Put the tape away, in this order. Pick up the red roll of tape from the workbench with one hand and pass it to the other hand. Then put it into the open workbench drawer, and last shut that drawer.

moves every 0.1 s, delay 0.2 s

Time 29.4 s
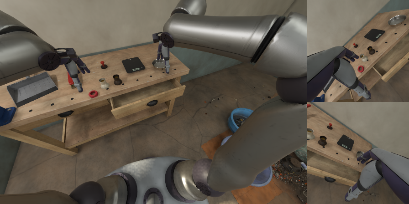C553 R513575369500600500477500597106t516488636i528615637m506616638r482616634 L421576340500600501523501403105t517512636i528385637m506384638r482384634

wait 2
Lr501510502
Lr504541499
Lr506569479
Lr505568459
Lr503540464
hold
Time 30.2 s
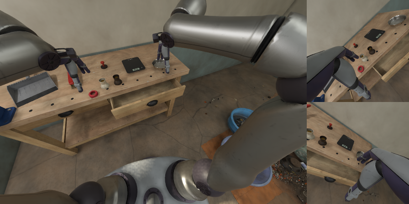C553 R513575369500600500477500597106t516488636i528615637m505616638r482616634 L421576340500600501523501403105t517512636i528385637m505384638r488453616

Lr500505490
Lr500503492
Lr500502493
Rr501490502
Rr504459498
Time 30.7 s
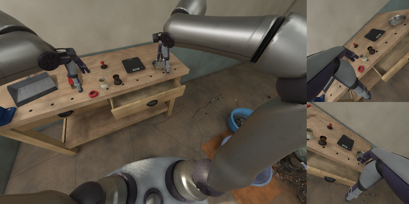C553 R513575369500600500477500597106t516488636i528615637m505616638r482616634 L421576340500600501523501403105t516512636i528385637m506384638r489469590

Rr506431479
Rr505433459
Rr503461465
Rr501484475
Rr500495488
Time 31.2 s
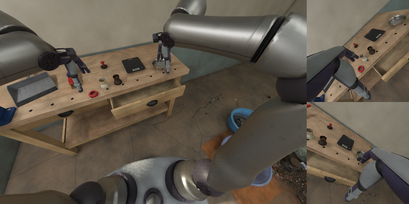C553 R513575369500600500477500597106t516488636i528615637m506616638r489536601 L421576340500600501523501403105t517512636i528385637m505384638r489469588

Rr500497492
L498502502500499500500t500494501i499506501m500506500
L496505505500498500500t500489501i499511501m500512500
L492511510500497500500t500488501i499512500m500512500
L487517515500494500500t500490500i499510500m500511500
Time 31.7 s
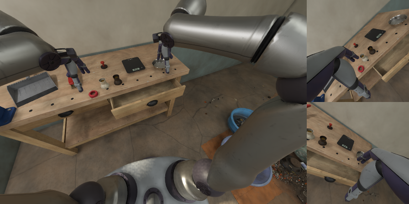C553 R513575369500600500477500597106t516488636i528615637m505616638r489531588 L420577341500600501524500403099t517506637i528391638m505390638r489469588

L481523521500492500500t500491501i500503500m500504500r500501498
L477529526501491501500t500499500i500501500r500501500
L475533528501490501500t500496500i500501500m500502500
L475535528501489500500t500485499i499508500m500509499r500500497
L475537528501489500500t500500499i500501500m500502500r500499500
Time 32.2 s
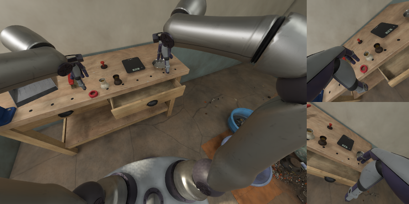C553 R513575369500600500477499597106t516488636i528615637m505616638r489531588 L410590353500600501538501408079t517496637i527400638m506400638r489470588

L477537526501489501500i500499500
L478539526500488501500
L479540524501487501500r500500501
L482538520501487501500m500499500
L486534516501489501500
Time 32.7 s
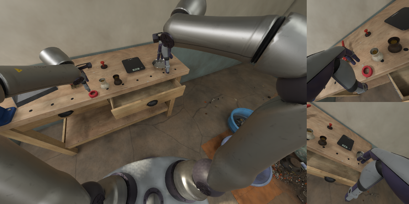C553 R513575369500600500477499597106t516488636i528615637m506616638r489531588 L397612368500600501558501419077t517495636i527401638m505402638r489469588

L490526512501492501500
L494515507501496501500
L497508503501498501500
L499503501500499500500
hold
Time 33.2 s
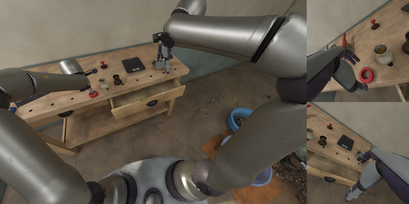C553 R513575369500600500477500597106t516488636i528615637m506616638r489531588 L392624373499600501568502427078t517495636i527401638m505401638r489469588

hold
Lt500499501i500501500m500501500
L501503500
L501508500t500499500
L501515500
L501518500501500500500
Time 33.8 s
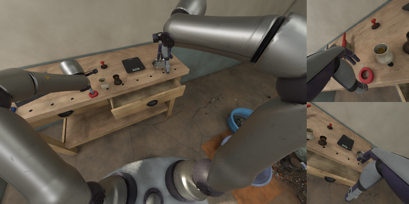C553 R513575369500600500477500597106t516488636i528615637m506616638r489531588 L392625373499600501568502427076t517495637i527402638m505402638r489469588

L500518500
L500516500t500497500i500501500m500503500
L500512500t500491500i499506500m500508500
L500508500t500487500i499510500m500512500
L500505500t500488500i499510500m500512500
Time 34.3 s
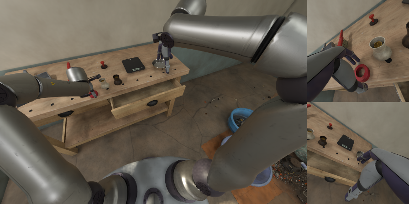C553 R513575369500600500477500597106t516488636i528615637m505616638r489531588 L392634374498600502568502427073t517493637i527403638m505404638r489469588

Lt500490500i499510500m500511500
Lt500501500i500500499m500501500
Lt500494499i500501499m500503498r500501498
Lt500486498i500504499m500507497r500502495
Lt501481497i499508499m500510497
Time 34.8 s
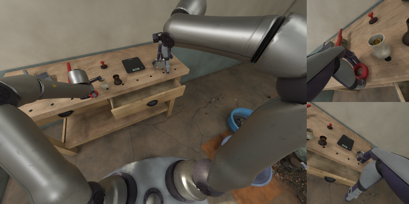C553 R513575369500600500477500597106t516488636i528615637m506616638r489531588 L392635374499600502568502427053t517483637i526413638m505414638r489469588

Rt500503501i500498501m500497500 L500499500r500501495
R500500501t500508501i499492501m500492500 L500494500t501481497i499510499m500513497r500501495
R500500501501499501500t500511501i499489501m500488500 L501488500r500501495
R500499502502497502500t500512500i499489500m500488500 L502481501501501497500r500501495
R500499504503496503500t500504500i500497500m500499500 L502475501502501493500r500501495
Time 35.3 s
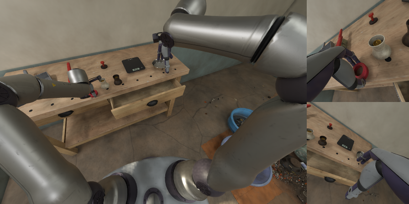C553 R513575370499600501476499597096t517496637i528607639m505608638r489531588 L393633373499600502568502427050t517481637i526415638m505415638r489472580

R500499506503495504500t500508501i500498500m500496500r500499498 L503470501503501489500t501480496r500501495
R500498506504494505500t500503500r500499500 L506468501504501485500r500500495
R499497507505492507500m500495500r500500501 L508471501505502482500
R500498508505491507500i500498499 L510476502505502482500
R499499509506491507500 L514479504505502482500
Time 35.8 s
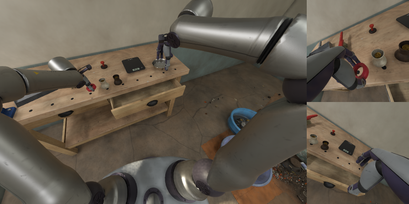C553 R512574373490599507466490594080t517505637i527602639m506600638r489530588 L396618374522597508565492425049t517481637i526415638m506415638r489473572

R500498510506492507500i500501500 L519480504505502482500
R500498510506492507500t500513500i500496501m500493499r500499497 L524482506505502482500
R500498509506491507500t499500500i500498500m500499500r500500499 L528484507504502482500
R500499509506491507500t500497500m500501500 L532487508504502482500
R500499509506491508500r500501501 L535488509505502482500
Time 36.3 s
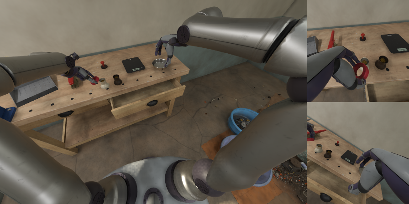C553 R511573378475596515453474585070t517511637i527598638m506595637r489530587 L409606377553583516557479421049t517481637i526415638m505415638r489472572

R499499510506491508500 L535490509505502482500
R499498510505491507500r500500501 L533491508505502481500
R499498509505491507500 L531492508504502481500
R499499509506491507500 L531493508504502482500
R499499510506491507500 L532493508505502481500
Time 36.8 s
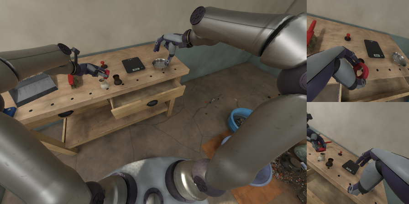C553 R510572384460589520445459572078t517504637i527599638m505598638r489531588 L429599382578559520545469416049t517481637i526415638m505415638r489472572

R499498510506491507500 L532492508505502481500
R500499510506491508500 L532493508504502481500
R500499510505491508500 L532494508504502482500
R499498510506490508500 L533494509505502481500
R499499510506491507500 L532494508505502481500
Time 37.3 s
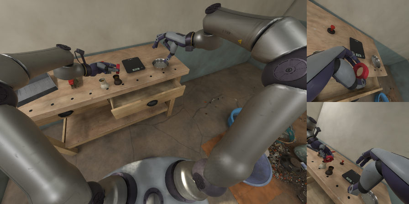C553 R509571390445580522440444557078t517504637i527599638m505598638r489531588 L447593387594527521530465411049t517481637i526415638m505415638r489472572

R500499511506491507500 L533494508505502481500
R499499510506491508500 L534493509505502481500
R500499510505491508500 L534493509504502481500
R500499510505491507500 L534494508504502482500
R499500510505492506500 L535494509505502482500
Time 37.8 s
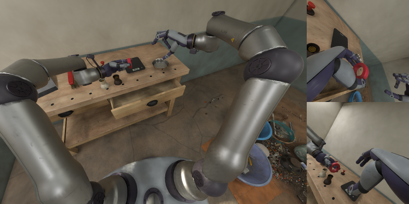C553 R508569395431570519440430539078t517504637i527599638m506598638r489531588 L466587392598492518515466407049t517481637i526415638m505415638r489472572

R499500508504493506500 L534494509505502481500t500480497m500511498r500500499
R499500507503495505500 L534494509505502481500
R500500505503496504500 L534493508505502482500
R499499503502497503500 L529494507504502484500
R499500503501498502500 L525496506503502487500
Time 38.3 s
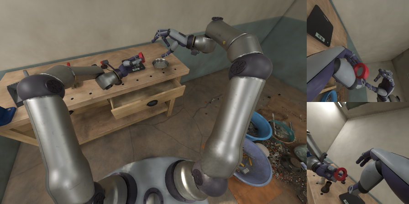C553 R508569399422561516444422526078t517504637i527599638m506598638r489531588 L484581397590458512501474404049t516481637i526415638m505415638r489472571

L517497504502501491500
L511498503501500495500
L505499501500500497500
hold
hold
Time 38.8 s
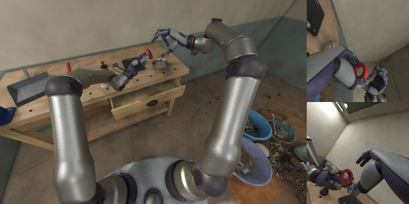C553 R507569400421560515444420524078t517504637i527599638m506598638r489531588 L492579399583445509495477403049t516481637i526415638m506415638r489472571

hold
R497503499t500501500i500499500m500499500
R492506499t500506500i500496500m500496500r500499497
R486510498t500501500i500498500m500499500r500500499
R481514497i500501500m500501500r500500501
R481513498i500502500
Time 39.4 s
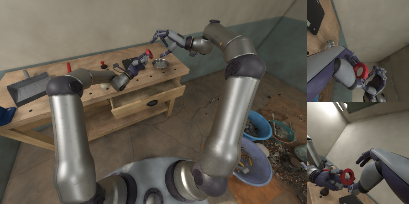C553 R504571399421560515445421525072t517507637i527596638m505596638r489530587 L492579399583445509495477403049t516481637i526415638m505415638r489472571

R484511499t500502500i500496500m500497500r500500501
R489508499t500508500i499490500m500490500
R492506499500500499500t500511500i499488500m500488500
R496503499t500510500i499488500m500488500
Rt500510500i500495500m500495500
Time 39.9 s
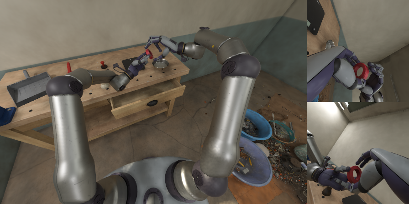C553 R496577398421560515444421525060t517512637i526588638m506589638r489530589 L492579399583445509495477403049t516481637i526415638m505415638r489472571

R500500500t500497500i500499500m500501500
Rt501505499i500497500m500496499r500500498
Rt501513498i499493499m500491498r500499495
Rt501520497i499490498m500488497
Rt501518497r500499495 Lt501485497i500506499m500509498
Rt502520497i499488498m500487497r500499495 L499500500t500495500i500502500m500503500
Rr500499495 Lt500501500i500499500m500499500
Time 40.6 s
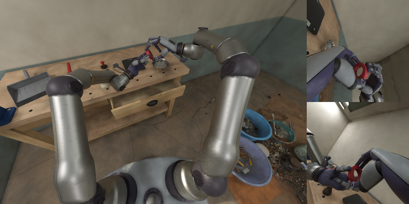C553 R496577398422560515444421525052t516517637i525583638m506586638r489529582 L492579399583445509495477403050t516482637i526415638m506415638r489472571

Rr500499495 L499501501t500501500i500499500m500499500
Ri499489498r500499495 L498501501t500501500i500498500m500498500
Rr500499495 L495503500t500502500i500497500m500498500
R501499500r500500495 L491505499t501505500i501494500m500494500r500500503
R505498500 L482509497t501512499i501490500m500490499r500499510
R508497501t500521496m500489497r500500497 L473511493t501514499i501486500m500486499r500499510
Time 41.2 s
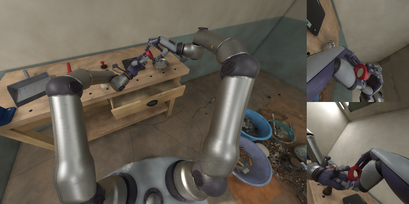C553 R496577398422560515444421525051t517516637i525582638m506585638r489528574 L490580399583445509495477403059t516486637i526411638m506411639r489472571

R510501502501498497500 L462508488t500513500i501487500m500488499r500498510
R511508502502496494500 L455504483t500507500i501493500m500493500r500498508
R513516502504494491500 L454499479r500498506
R515523503505493489500 L456496478
R515526503505492487500 L461495481
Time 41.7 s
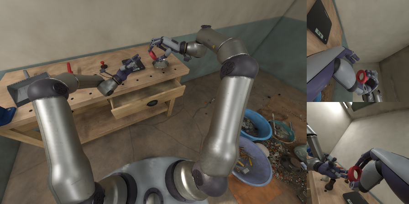C553 R502580399426566513436425518051t517516637i525582638m505585638r489528571 L469583391583445509496477403089t516502637i527396638m506395638r489470586

R515527503505491486500 L468496484r500500501
R513528503506491486500 L478497489
R511530504506491486500 L486498494
R509530503506491486500 L494499497
R507532502506490485500
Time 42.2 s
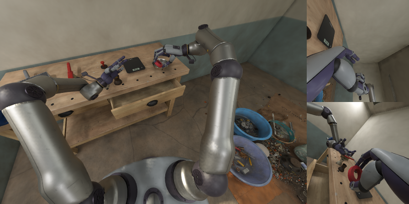C553 R510596401443582511418443499051t517516637i525582638m506585638r489528571 L454582383583445509495477403090t516502637i527396638m506395638r489469588

R504532502506491486500
R502535502506491485500
R500535502506491485500
R499535502506491486500
R498535501506491486500
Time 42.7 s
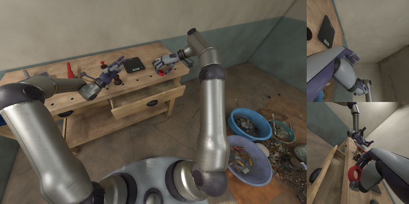C553 R514616402466593513408469478051t517516637i525582638m505585638r489528571 L453581383583445509495477403090t516502637i527396638m506395638r489469588

R496535501506491485500
R496535501506491485500
R497536501505492487500
R499540499503495492500
R500543499
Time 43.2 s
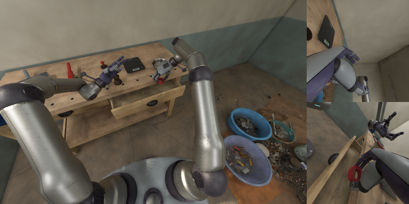C553 R513636403488597519408497460051t517516637i525582638m505585638r489528571 L453581383583445509495477403090t516502637i527396638m505395638r489469588

R501545500
R499545501
R498543502
R498540504
R498534504
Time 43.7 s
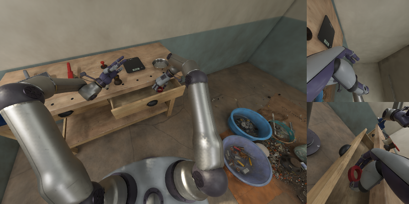C553 R513660403490598520409499459051t517516637i525582638m505585638r489528571 L453581383583445509495477403090t516502637i527396638m505395638r489469588

R499527503
R500518503
R500513501
R500509500
R500508500
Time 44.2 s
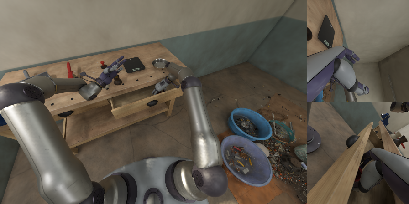C553 R512674405490597520409499459051t517516637i525582638m505585638r489528571 L453581383583445509495477403090t516502637i527396638m505395638r489469588

hold
R500503500
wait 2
R500501500t500511499i500495500m500494499
R500499500t500500501i500500501m500500501
R500499500t500499500i500501500m500501500
R500499500t500499500i500501500m500501500
R500498500t500499499i500502499m500502499
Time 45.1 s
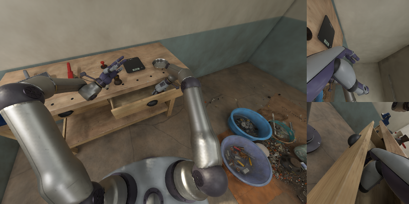C553 R512675405490597520409499459054t516514637i525583638m505586638r489528571 L453581383583445509495477403090t516502637i527396638m505395638r489469588

R500497500500500501500t500498500i500503500m500503500
R500495500t500493500i501510500m500508500r500500507
R501491499t500488500i501515500m500513500r500501510
R501480497t500485500i502518500m500516500r500502510
R501468496t500488500i501514500m500513500r500502510
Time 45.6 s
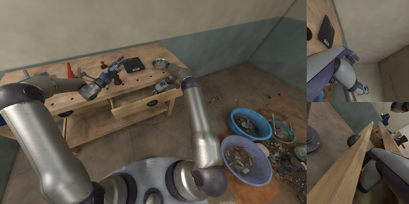C553 R512673405489597520409498459066t516509637i526591638m505592638r489528575 L453581383583445509495477403090t516502637i527396638m506395638r489469588

R502456496r500502507
R504451494499502501500t500498500r500501505
R506454492497506506500
R507461488494510511500
R512474480493511512500
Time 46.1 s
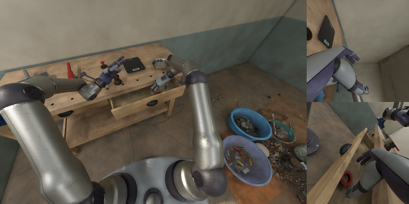C553 R514652402488597520408496462097t516495637i528608638m506607638r489530587 L453581383583445509495477403090t516502637i527396638m505395638r489469588

R516485473493511513500
R518494467493512514500
R519500464494512513500
R521502462494512513500
R519504464493511513500
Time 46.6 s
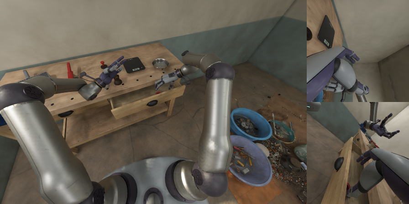C553 R521642388468594513406470484097t516495637i528608638m505607638r489530587 L453582383583445509495477403090t516502637i527396638m506395638r489469588

R517510469493511514500
R514517476493511513500
R510527484493511513500
R506536491493512514500
R504541497493512513500
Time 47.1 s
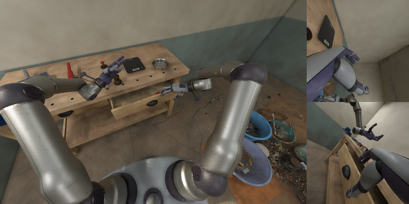C553 R529647372449585511415448510097t516495637i528608638m505607638r489530587 L453581383583445509495477403090t516502637i527396638m505395638r489469588

R503544499493512513500
R502545500494511513500
R501544501494511512500
R500537502495510511500
R499528506496509509500
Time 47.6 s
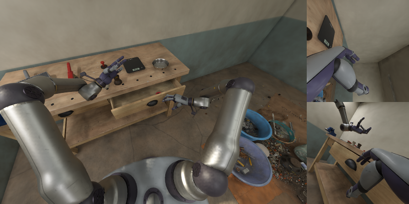C553 R530670370432572515436432534097t516495637i528608638m506607638r489530587 L453581383583445509495477403090t516502637i527396638m505395638r489469588

R495517513
R490509521499502501500
R487503528
R485501533500500500500
R483501542m500506500
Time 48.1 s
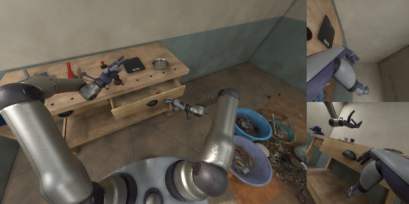C553 R527681377426565518447427544095t516495637i528608638m505604638r489530587 L453581383583445509495477403090t516502637i527396638m505395638r489469588

R480501546m500507500
R480500546m500508500
R480500546m500508500
R482499541m500509500
R485499533
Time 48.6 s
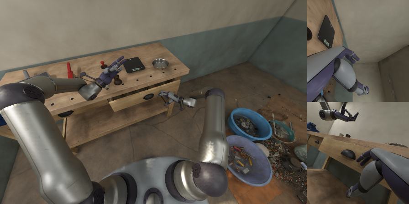C553 R517681400426564517447427544095t516495637i528608638m506604638r489530587 L453581383583445509495477403090t516502637i527396638m505395638r489469588

R489499525m500507499
R492500518m500508499
R494500514
R495500511
R497499506
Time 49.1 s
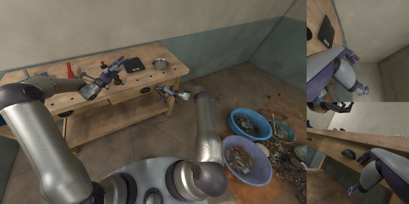C553 R510681414426565518447427544097t516495637i528608638m506608638r489530587 L453581383583445509495477403090t516502637i527396638m506395638r489469588

Rm500497500
Rm500495501
Rm500495501
Rm500497500
R502500496
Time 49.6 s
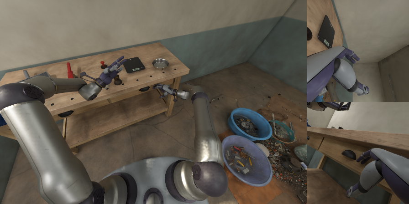C553 R509681416426565518447427544098t516495637i528608638m506610638r489530587 L453581383583445509495477403090t516502637i527396638m506395638r489469588

R504500491
R508499482
R512497473
R516493465
R518490461
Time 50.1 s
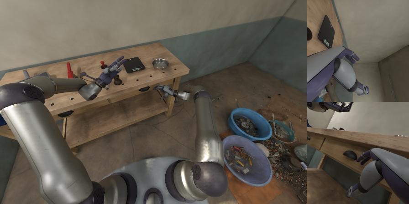C553 R512681410426565519447427544097t516495637i528608638m505608638r489530587 L453581383583445509495477403090t516502637i527396638m505395638r489469588

R516489465
R513489470
R509493480
R506496488
R502498494
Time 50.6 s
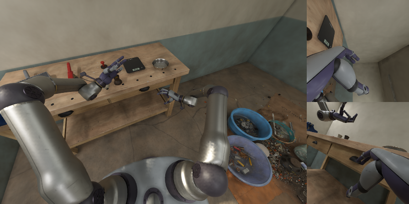C553 R520675392426565519448427545097t516495637i528608638m505608638r489530587 L453581383583445509495477403090t516502637i527396638m505395638r489469588

hold
hold
hold
hold
hold
